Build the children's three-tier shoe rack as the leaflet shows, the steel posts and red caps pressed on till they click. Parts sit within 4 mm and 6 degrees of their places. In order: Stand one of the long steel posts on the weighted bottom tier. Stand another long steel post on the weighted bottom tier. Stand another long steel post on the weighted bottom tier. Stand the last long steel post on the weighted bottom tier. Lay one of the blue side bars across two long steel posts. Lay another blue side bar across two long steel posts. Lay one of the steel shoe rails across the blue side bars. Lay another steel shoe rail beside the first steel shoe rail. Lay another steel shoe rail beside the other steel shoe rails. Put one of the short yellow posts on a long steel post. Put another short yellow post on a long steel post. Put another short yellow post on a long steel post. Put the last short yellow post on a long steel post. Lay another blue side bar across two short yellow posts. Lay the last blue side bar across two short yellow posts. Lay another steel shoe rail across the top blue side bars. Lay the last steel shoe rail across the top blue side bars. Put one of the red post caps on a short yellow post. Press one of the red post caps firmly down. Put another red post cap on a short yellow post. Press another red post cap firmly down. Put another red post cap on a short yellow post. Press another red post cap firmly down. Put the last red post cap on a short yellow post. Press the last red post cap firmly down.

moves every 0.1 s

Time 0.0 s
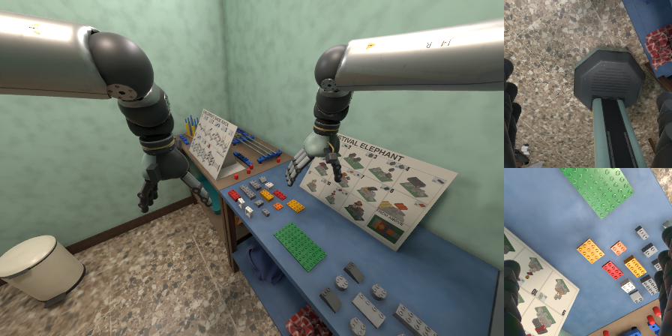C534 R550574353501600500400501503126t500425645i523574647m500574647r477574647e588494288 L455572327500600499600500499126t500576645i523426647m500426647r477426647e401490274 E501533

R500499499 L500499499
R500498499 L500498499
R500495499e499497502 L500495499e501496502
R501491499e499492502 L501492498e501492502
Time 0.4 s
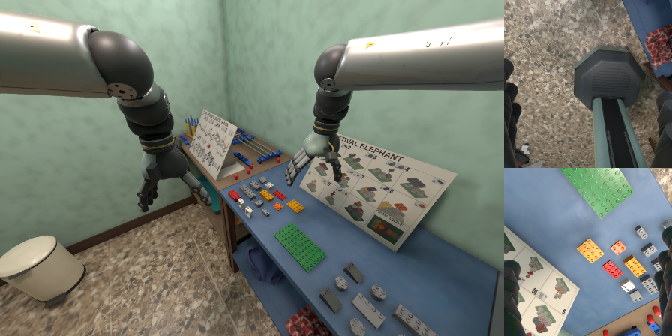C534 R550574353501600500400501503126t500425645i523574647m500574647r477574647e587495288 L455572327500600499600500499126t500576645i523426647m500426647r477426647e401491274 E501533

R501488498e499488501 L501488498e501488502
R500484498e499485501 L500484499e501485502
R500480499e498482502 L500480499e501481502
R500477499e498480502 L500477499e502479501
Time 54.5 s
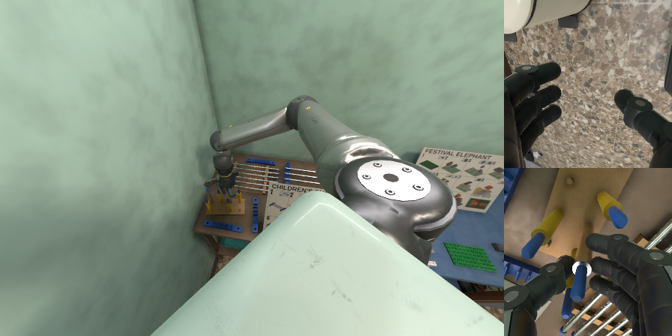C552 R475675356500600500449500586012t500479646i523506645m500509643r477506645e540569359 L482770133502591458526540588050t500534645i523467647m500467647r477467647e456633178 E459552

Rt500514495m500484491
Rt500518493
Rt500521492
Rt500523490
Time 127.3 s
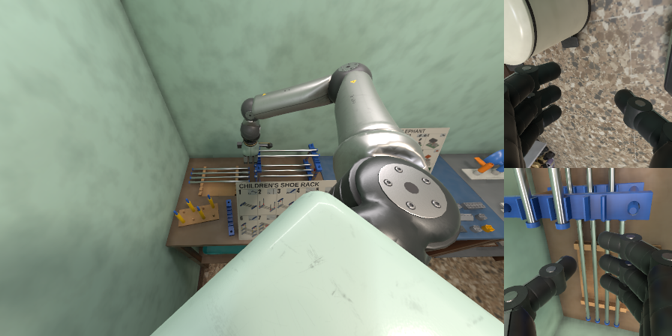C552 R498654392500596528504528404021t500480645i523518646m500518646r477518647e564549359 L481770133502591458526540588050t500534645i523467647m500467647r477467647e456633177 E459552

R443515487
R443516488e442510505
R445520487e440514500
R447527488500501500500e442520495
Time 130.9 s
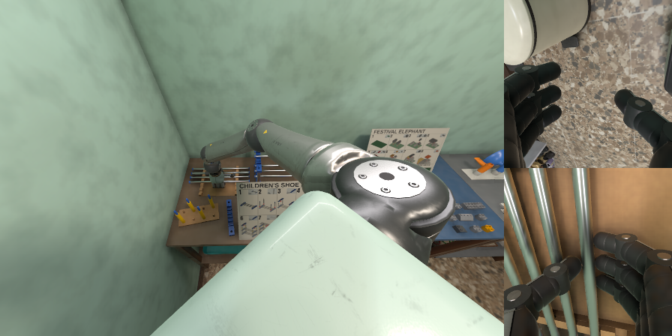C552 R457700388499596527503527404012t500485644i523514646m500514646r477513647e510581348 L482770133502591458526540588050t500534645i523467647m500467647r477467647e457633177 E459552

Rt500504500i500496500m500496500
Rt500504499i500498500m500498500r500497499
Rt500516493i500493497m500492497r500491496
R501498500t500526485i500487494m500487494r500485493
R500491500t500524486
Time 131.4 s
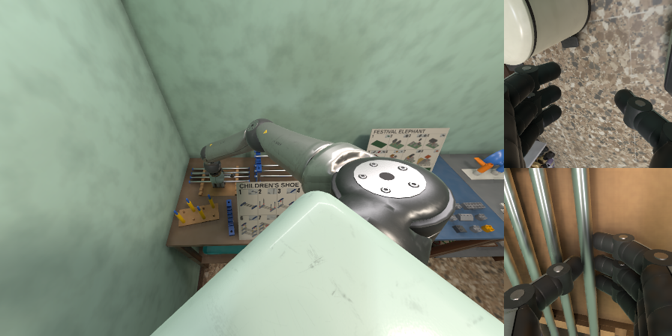C552 R458700388499596527503527404007t500488644i523512646m500512646r477512647e510581348 L482770133502591458526540588050t500534645i523467647m500467647r477467647e457633178 E459552

R500482500i500487495m500487495r500485494
R501473499t500523488
R501465498t500523487i500486494m500486494e508475512
R500455499r500484493 Le499500500
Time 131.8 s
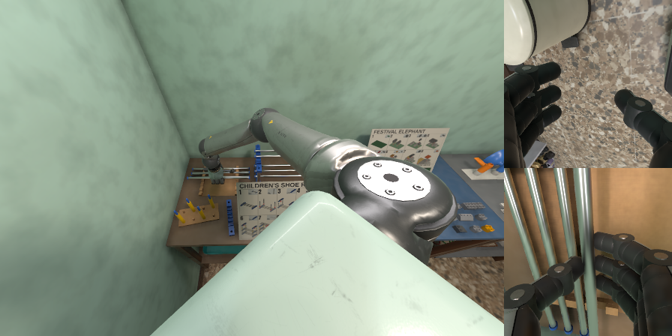C552 R458689388499596527503527404006t500489644i523512646m500512646r477511647e514573352 L482770133502591458526540588050t500534645i523467647m500467647r477467647e458633178 E459552

R501448499
R503444499
R507443500
R519447501
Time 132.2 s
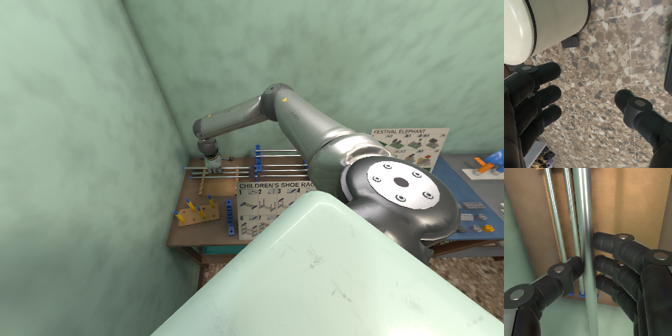C552 R459666388499596527503528404006t500489644i523512646m500512646r477511647e522558358 L482770133502591458526540588050t500534645i523467647m500467647r477467647e457633177 E459552

R532455502e537471510
R544467503e544477507
R553478503e552484504
R557490503
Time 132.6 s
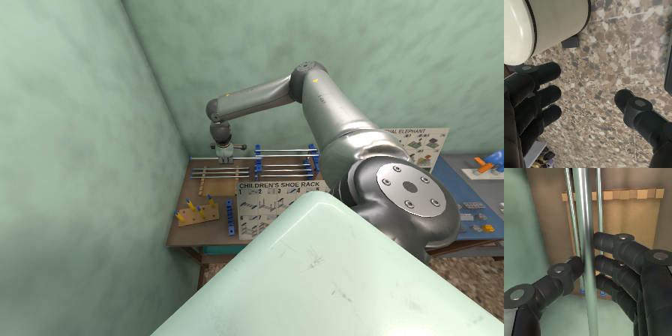C552 R477651389499596527503527404006t500489644i523512646m500512646r477511647e543548361 L482770133502591458526540588050t500534645i523467647m500467647r477467647e456633177 E459552

R558497503
R558501503t500522488
R557503503501501500500
R557503503
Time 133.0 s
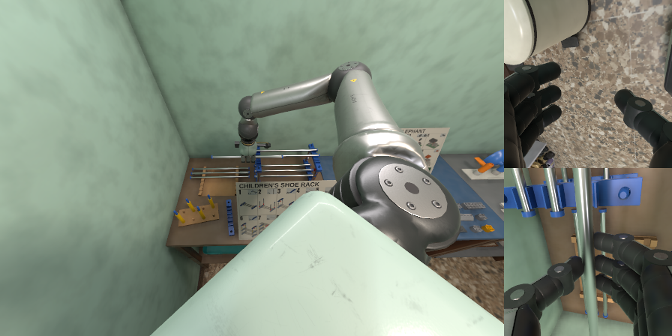C552 R502651391499596527502527404006t500489644i523512646m500512646r477511647e567548358 L482770133502591458526540588050t500534645i523467647m500467647r477467647e456633177 E459552

R557503503500500499500
R557503503
R556503502
R554503502
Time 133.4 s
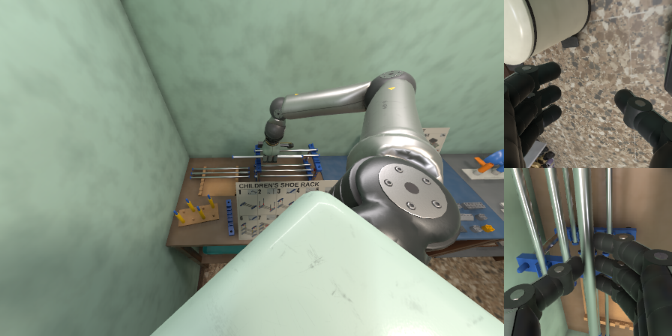C552 R527653392499596527502527404006t500489644i523512646m500512646r477511647e588550349 L482770133502591458526540588050t500534645i523467647m500467647r477467647e456633177 E459552

R550503502
R543504502
R536504502501500500500
R526504501
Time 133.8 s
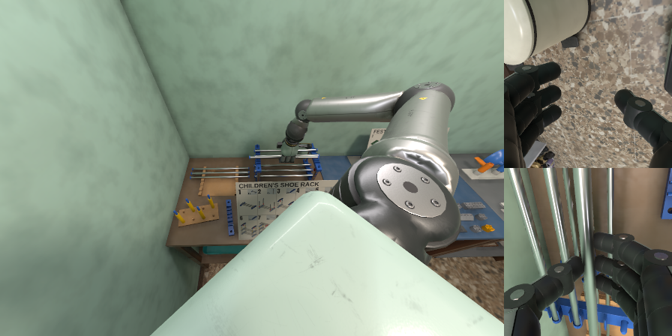C552 R546655393499596527502527404006t500489644i523512646m500512646r477511647e602551338 L481770133502591458526540588050t500534645i523467647m500467647r477467647e456633178 E459552

R515503500
R507502499
hold
R500499499
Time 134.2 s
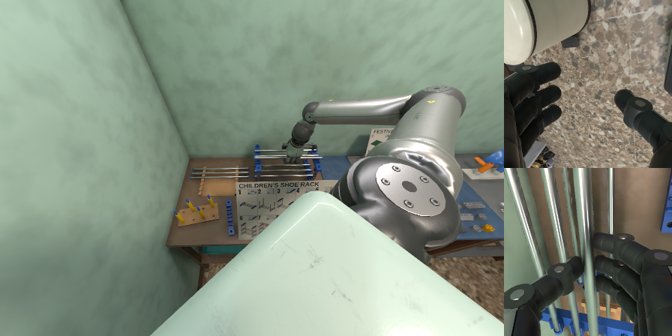C552 R551657393499596527502527404006t500489644i523512646m500512646r477511647e604552336 L481770133502591458526540588050t500534645i523467647m500467647r477467647e456633177 E459552

hold
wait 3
R498499498
hold
hold
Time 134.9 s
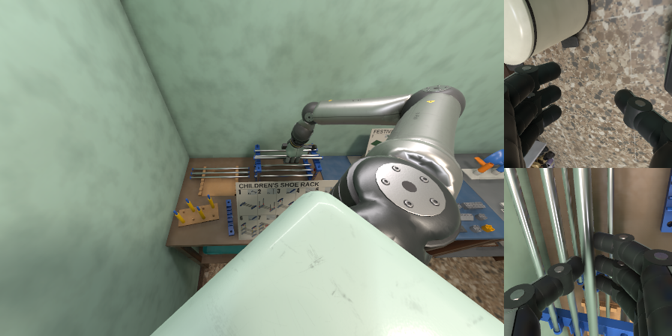C552 R550657393499596527502527404006t500489644i523512646m500512646r477511647e604552336 L481770133502591458526540588050t500534645i523467647m500467647r477467647e456633177 E459552

R500498499
hold
R501500499
R502503500500499500500
R502505500
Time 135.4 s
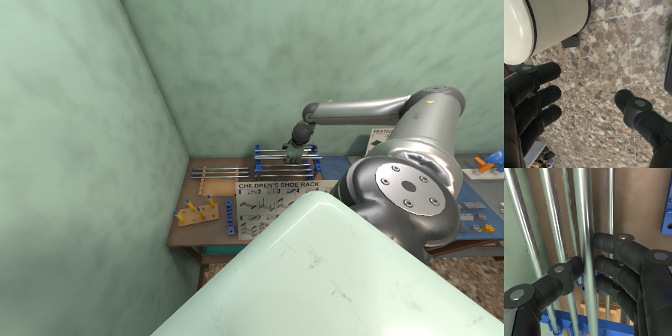C552 R551658394499596527503527404006t500489644i523512646m500512646r477511647e604552336 L481770133502591458526540588050t500534645i523467647m500467647r477467647e456633178 E459552

R502506500500499500500
R501506499
R500505498
R500505498
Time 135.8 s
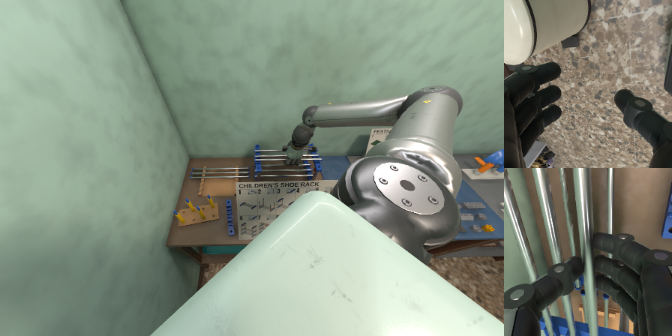C552 R551661394499596527504527404006t500489644i523512646m500512646r477511647e603552337 L481770133502591458526540588050t500534645i523467647m500467647r477467647e456633177 E459552

R500506499
R500506499
R499505499
R499504498
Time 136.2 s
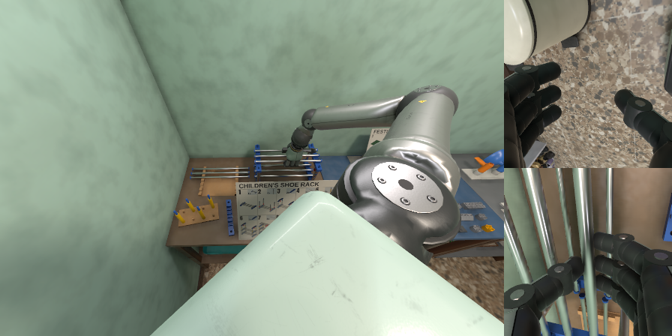C552 R551664394499596527504527404006t500489644i523512646m500512646r477511647e602552338 L481770133502591458526540588050t500534645i523467647m500467647r477467647e456633177 E459552

Rt500521489i500485494
R500499499
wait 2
Rt500511495i500493497m500493497r500492497
Rt500501500i500499500m500499500r500499500
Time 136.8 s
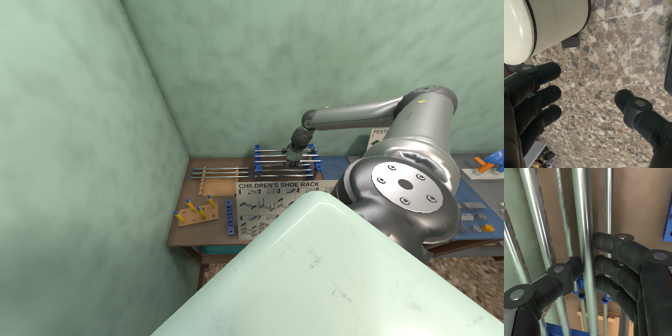C552 R551664394499596527504527404007t500488644i523512646m500512646r477511647e602552338 L481770133502591458526540588050t500534645i523467647m500467647r477467647e456633178 E459552

Rt500499500i500501500m500501500r500501500
hold
Rt500500499i500501500m500501500r500501500
Ri500501500m500501500r500501500
Rt500496500i500505500m500505500r500505500
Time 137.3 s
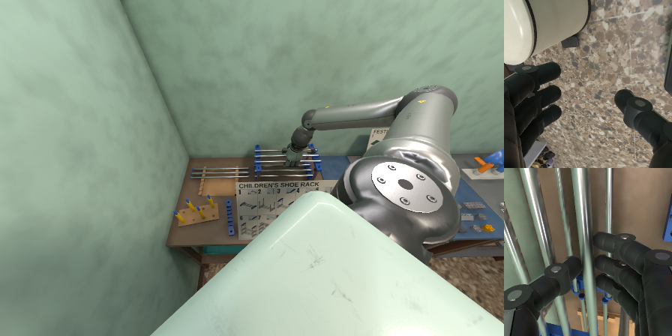C552 R551664394499596527504527404010t500486644i523514646m500513646r477513647e602552338 L481770133502591458526540588050t500534645i523467647m500467647r477467647e456633177 E459552

Rt500490500i500508500m500508500r500509500
Rt500489501i500508500m500508500
Rt500493501
hold
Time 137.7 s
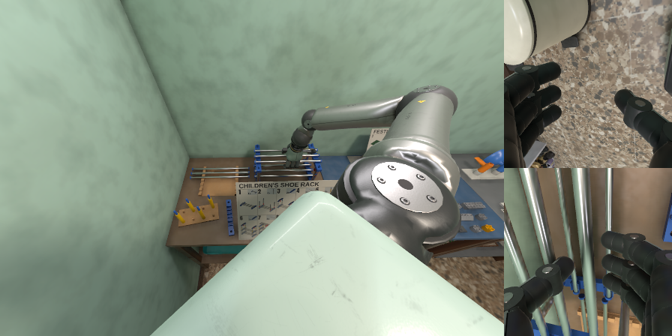C552 R551664394499596527504527404027t500477645i523521646m500521646r477521647e602552338 L481770133502591458526540588050t500534645i523467647m500467647r477467647e456633178 E459552

hold
hold
hold
R500494497
R500487495
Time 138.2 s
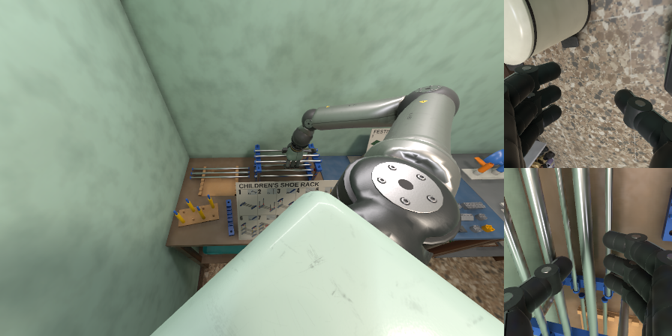C552 R551663393499596527504527404029t500476645i523522646m500522646r477522647e603552337 L481770133502591458526540588050t500534645i523467647m500467647r477467647e456633177 E459552

R498480495
R494475496
R483476498
R467482500499500500500
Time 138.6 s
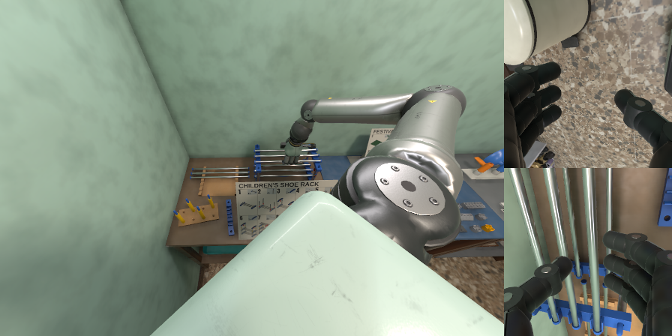C552 R548654392498596527504527404029t500476645i523522646m500522646r477522647e604551336 L481770133502591458526540588050t500534645i523467647m500467647r477467647e455633178 E459552

R453490501497501500500e467495530
R445496502497501499500e455492535 Le500500501
R441500500497501499500e449493534
R440502498497501500500e446496530
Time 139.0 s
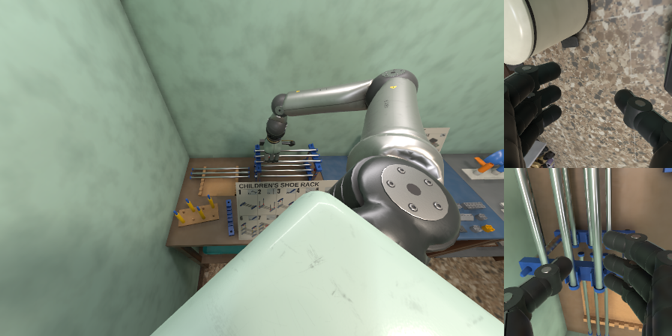C552 R522652393499597523502523403029t500476645i523522646m500522646r477522647e586549350 L482770133502591458526540588050t500534645i523467647m500467647r477467647e456633178 E459552

R442503494496501500500e446497525
R443503490496501500500
R443502486496502500500
R444502482496502500500
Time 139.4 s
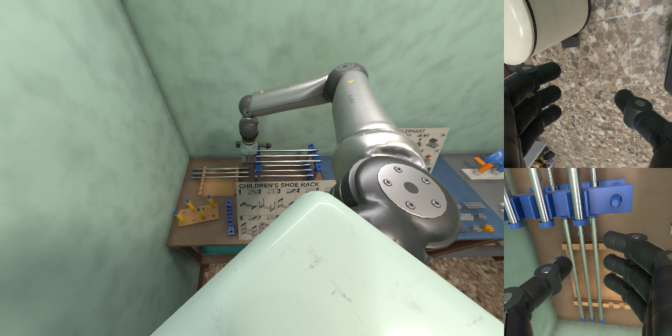C552 R497654389500599517500517401029t500476645i523522646m500522646r477522647e562549359 L482770133502591458526540588050t500534645i523467647m500467647r477467647e456633178 E459552

R446503478495501500500
R448503473495501501500e452503504
R452503467496502501500
R455502463496502500500
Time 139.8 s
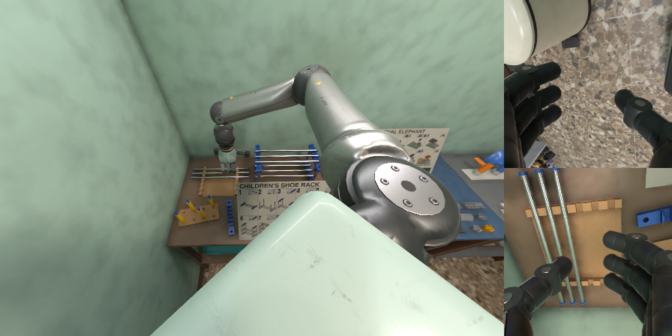C552 R475656377500599510497510401029t500476645i523522646m500522646r477522647e542551361 L482770133502591458526540588050t500534645i523467647m500467647r477467647e457633178 E459552

R458502459496501500500
R461502456496501500500
R464503454496502501500
R467503452496501500500e466506492
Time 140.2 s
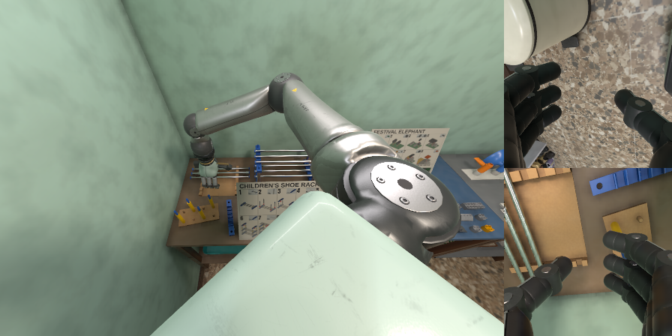C552 R458657358500600504495504400029t500476645i523522646m500522646r477522647e525554359 L482770133502591458526540588050t500534645i523467647m500467647r477467647e458633178 E459552

R470503452497501500500e465505490
R472504453497501500500e469507489 Le498500500
R477507458e473510489
R481510465498501501500e475512489
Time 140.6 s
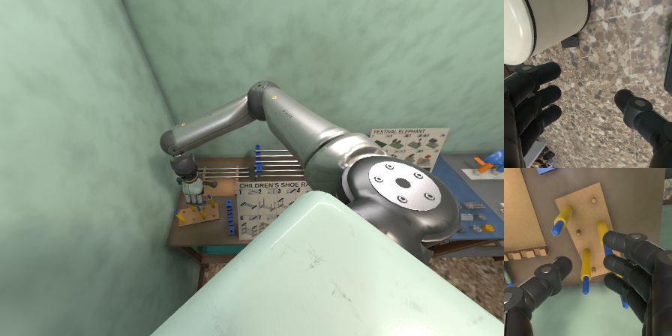C552 R446660339500600501494501400029t500476645i523522646m500522646r477522647e511557355 L482770133502591458526540588050t500534645i523467647m500467647r477467647e457633178 E459552

R486512475
R493513485
R498510493
hold
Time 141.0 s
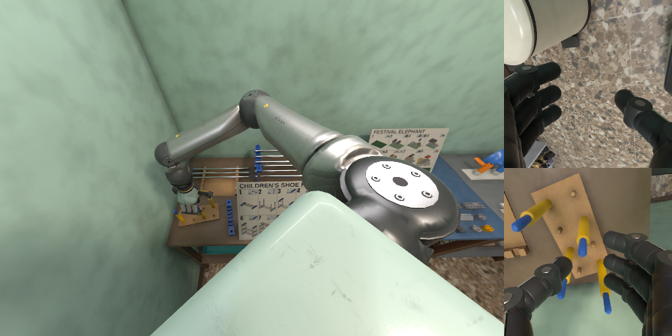C552 R443665333500600500493500400029t500476645i523522646m500522646r477522647e506562352 L482770133502591458526540588050t500534645i523467647m500467647r477467647e458633178 E459552

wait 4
R501499500
hold
R502500500
hold
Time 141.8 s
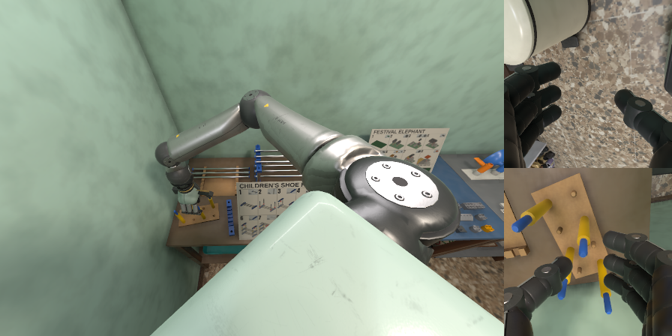C552 R443665333500600500493500400029t500476645i523522646m500522646r477522647e506562352 L482770133502591458526540588050t500534645i523467647m500467647r477467647e458633178 E459552

hold
R500505502
R500512504
R501520503
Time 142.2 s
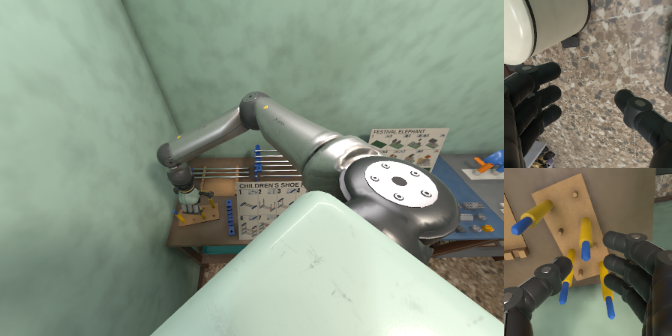C552 R443667334500600500493500400029t500476645i523522646m500522646r477522647e506563352 L482770133502591458526540588050t500534645i523467647m500467647r477467647e457633178 E459552

R501525501
R501524500500500500500
R501518500
R501513499
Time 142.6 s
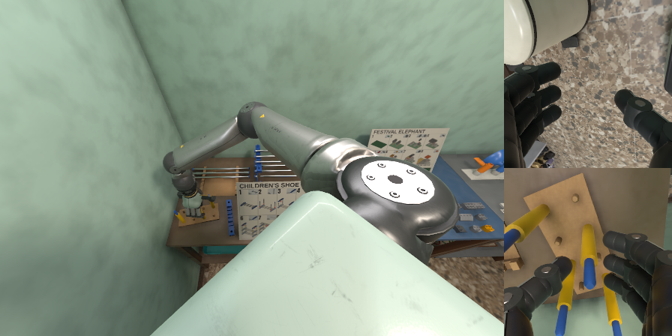C552 R443678335500600500493500400029t500476645i523522646m500522646r477522647e505569350 L482770133502591458526540588050t500534645i523467647m500467647r477467647e458633178 E459552

R501509499
hold
R501500500
hold
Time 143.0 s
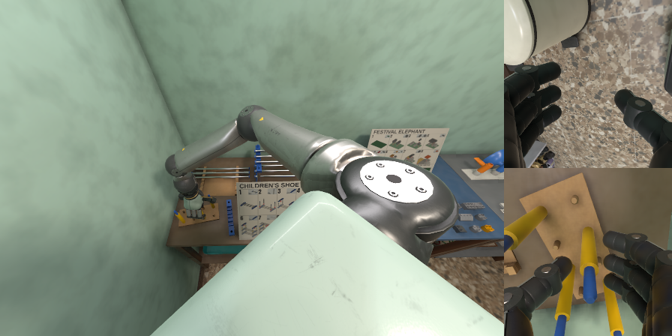C552 R443681335500600500493500400029t500476645i523522646m500522646r477522647e504571349 L482770133502591458526540588050t500534645i523467647m500467647r477467647e458633178 E459552

hold
Rt500508500i500489500m500487499r500488499
Rm500482494
Ri500488499m500482493r500487498
Rt500504500i500489498m500483492r500490498
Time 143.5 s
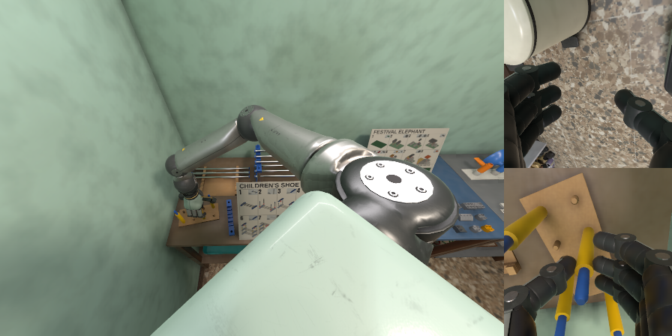C552 R443681335500600500493500400014t500481645i523514647m500512644r477513646e505571349 L482770133502591458526540588050t500534645i523467647m500467647r477467647e458633178 E459552

Rt500507499i500492498m500483492
Rt500511498m500484491
Rt500515496m500484491
Rt500518494
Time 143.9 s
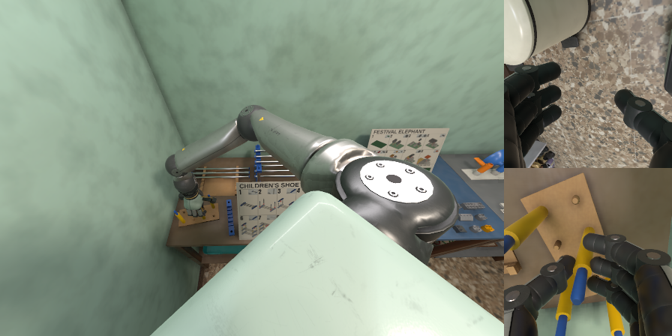C552 R443681335500600500493500400011t500481646i523505645m500509643r477505645e505571349 L482770133502591458526540588050t500534645i523467647m500467647r477467647e458633178 E459552

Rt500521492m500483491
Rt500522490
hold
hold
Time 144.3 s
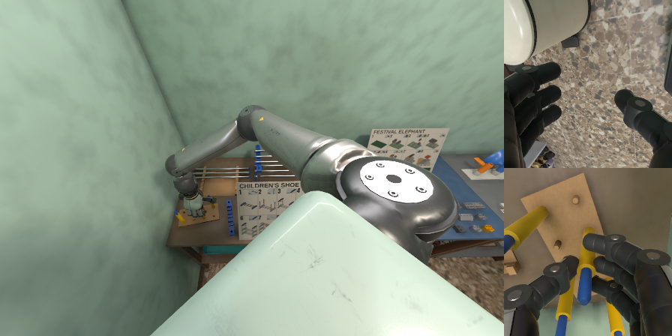C552 R443681335500600500493500400011t500484645i523505645m500512644r477505644e505571349 L482770133502591458526540588050t500534645i523467647m500467647r477467647e458633178 E459552

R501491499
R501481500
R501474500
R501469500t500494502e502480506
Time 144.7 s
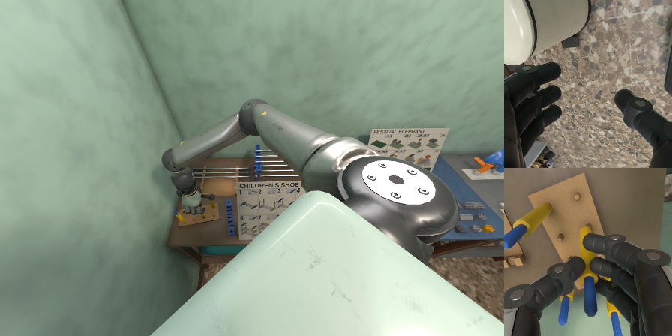C552 R443672335500600500493500400003t500488644i523505645m500509643r477506645e506567351 L482770133502591458526540588050t500534645i523467647m500467647r477467647e458633178 E459552

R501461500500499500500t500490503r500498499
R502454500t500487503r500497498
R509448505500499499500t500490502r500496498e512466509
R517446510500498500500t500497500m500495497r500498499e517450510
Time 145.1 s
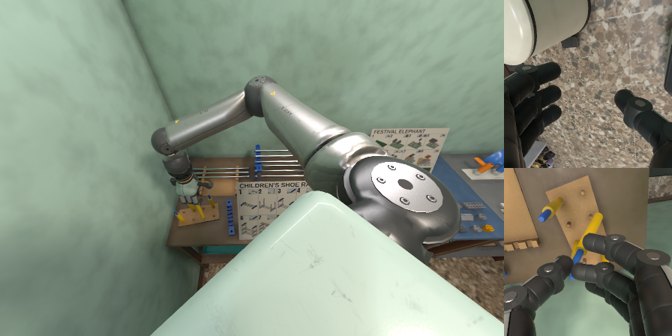C552 R445651337499600500495500400000t500476647i523505645m500493635r477502643e510554354 L482770133502591458526540588050t500534645i523467647m500467647r477467647e456633178 E459552

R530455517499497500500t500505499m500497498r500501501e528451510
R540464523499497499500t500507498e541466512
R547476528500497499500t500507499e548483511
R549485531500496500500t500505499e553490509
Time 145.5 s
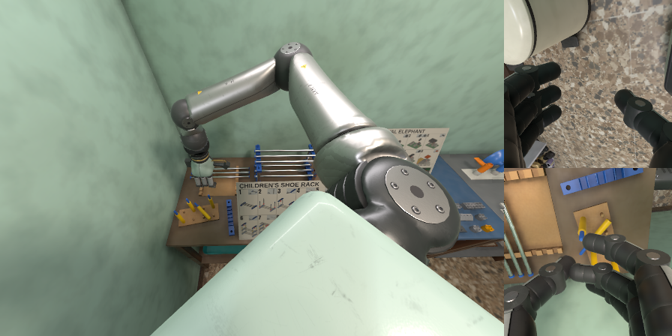C552 R463637347499600500500500400000t500480646i523505645m500491634r477504644e526538359 L482770133502591458526540588050t500534645i523467647m500467647r477467647e457633178 E459552

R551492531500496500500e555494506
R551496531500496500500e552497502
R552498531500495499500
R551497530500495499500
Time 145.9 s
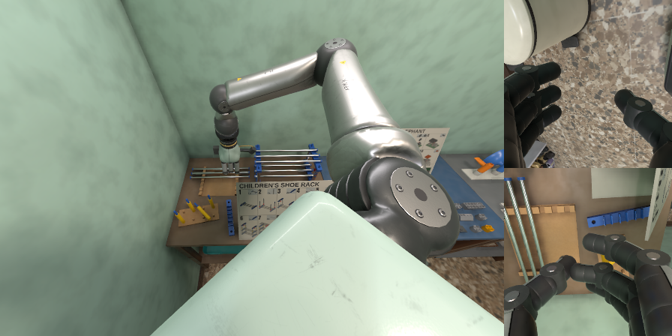C552 R485636361500600499507499400000t500480646i523505645m500492634r477504644e550537360 L482770133502591458526540588050t500534645i523467647m500467647r477467647e457633178 E459552

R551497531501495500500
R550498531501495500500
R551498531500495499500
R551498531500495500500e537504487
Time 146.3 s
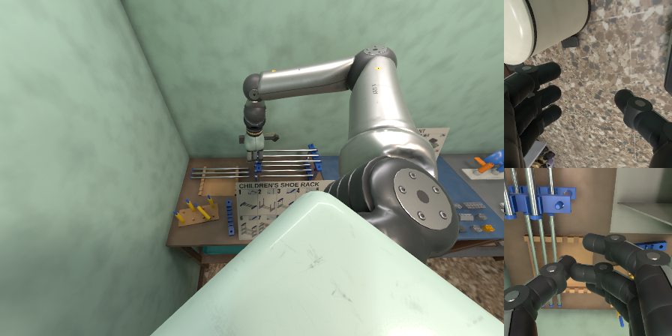C552 R507635375499600499514499401000t500480646i523505645m500492634r477504644e571539356 L482770133502591458526540588050t500534645i523467647m500467647r477467647e456633178 E459552

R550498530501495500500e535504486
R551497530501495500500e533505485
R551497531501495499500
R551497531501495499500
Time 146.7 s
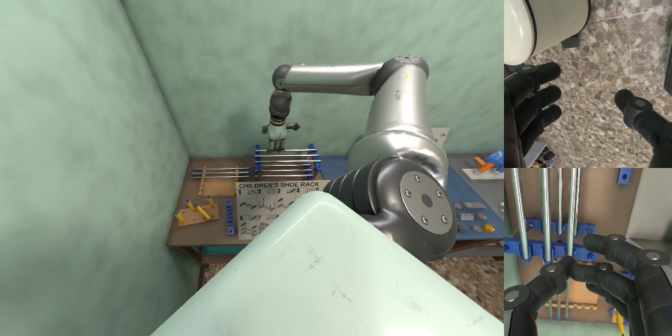C552 R530634389499600499522499402000t500480646i523505645m500492634r477504644e586541350 L481770133502591458526540588050t500534645i523467647m500467647r477467647e455633178 E459552

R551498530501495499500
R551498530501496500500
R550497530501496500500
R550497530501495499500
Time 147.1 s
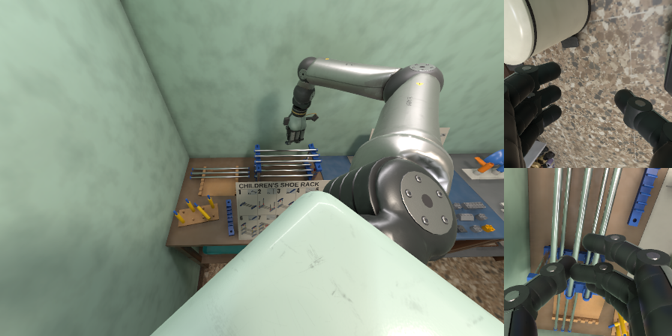C552 R553634402499600499528500404000t500480646i523505645m500492634r477504644e593544345 L481770133502591458526540588050t500534645i523467647m500467647r477467647e455633178 E459552

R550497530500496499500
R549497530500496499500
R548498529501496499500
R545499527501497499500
